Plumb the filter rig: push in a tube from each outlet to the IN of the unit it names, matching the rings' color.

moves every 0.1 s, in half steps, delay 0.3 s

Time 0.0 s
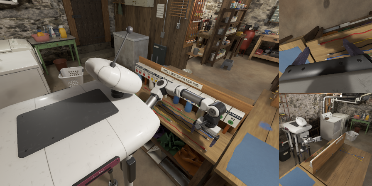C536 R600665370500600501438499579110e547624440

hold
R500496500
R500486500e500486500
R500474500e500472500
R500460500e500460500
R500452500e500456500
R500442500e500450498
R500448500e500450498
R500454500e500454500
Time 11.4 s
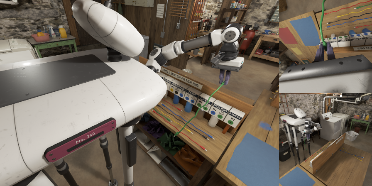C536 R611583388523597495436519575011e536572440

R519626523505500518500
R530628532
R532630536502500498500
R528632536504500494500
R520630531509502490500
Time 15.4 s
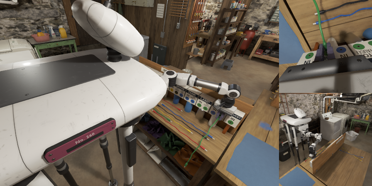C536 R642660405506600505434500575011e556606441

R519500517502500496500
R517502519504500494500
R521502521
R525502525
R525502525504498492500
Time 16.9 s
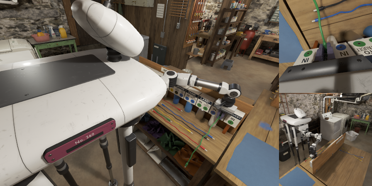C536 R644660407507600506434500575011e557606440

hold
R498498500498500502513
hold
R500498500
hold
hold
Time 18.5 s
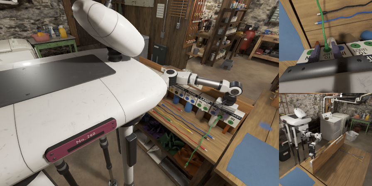C536 R641654404505600504428501570045e556604440

R471538454478428505500
R471536454478428501500
R473538454478430499500
R475538454478430495500
R476536457478428493500
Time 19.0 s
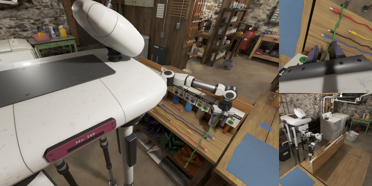C536 R633661392502599488401504517048e554608444

R476534457480428491500
R478536457481430489500
R478538457483430487500
R478536461485430485500
R476536463487430483500e494514504
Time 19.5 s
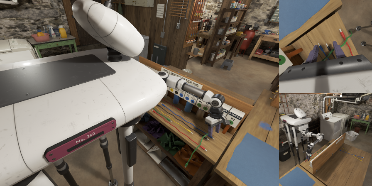C536 R627670382517596478408508461048e545613451

R478536465491430481500e510524495
R478538465493428482500
R478538467495428480500
R476536469497430478500
R474536468501430478500
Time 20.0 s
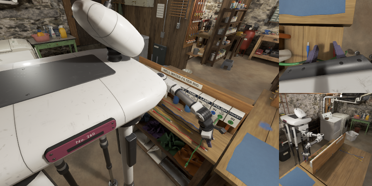C536 R621680371545588488454512412048e542617453

R474536470503430480500
R472536470505430480500e592544403
R470538472509430482500e599512385
R468548472511430485500e598496367
R469550476513430487500e586490359
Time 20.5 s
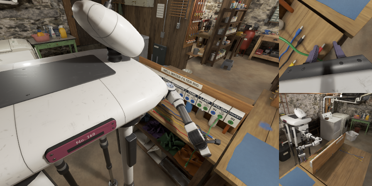C536 R615689364560578520514514402048e557630441

R465542474515430487500e572486358
R462534472517430489500e561470349
R460534470519430491500e547466346
R460534468520430493500e530474351
R458538468520432495500e516496367
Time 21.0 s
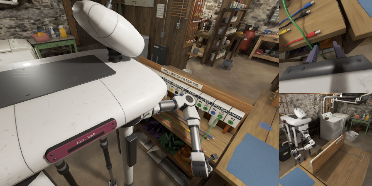C536 R606699356545565561569518430048e579630409

R456544471520434497500e502516388
R461564486516448499500e497534416
R474574503510464501500e494528438
R485578515504482502500e494526460
R495558518e495518482
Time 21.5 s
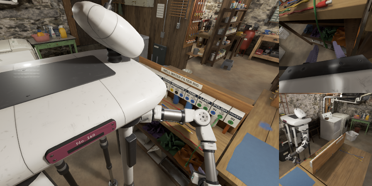C536 R596708349504550587596521484048e586627374

R497536512
hold
hold
hold
hold
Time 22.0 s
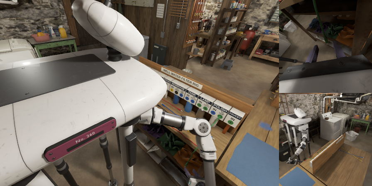C536 R593723351494547588597522495048e585633364

hold
R500500502e501482482
Re500466464
Re497456450
Re493458448
hold
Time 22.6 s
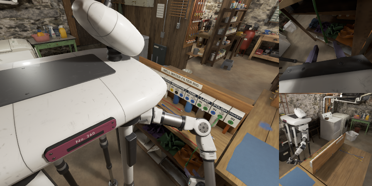C536 R593723351494547588597522495048e585632363

hold
hold
hold
hold
R503504514500480498486
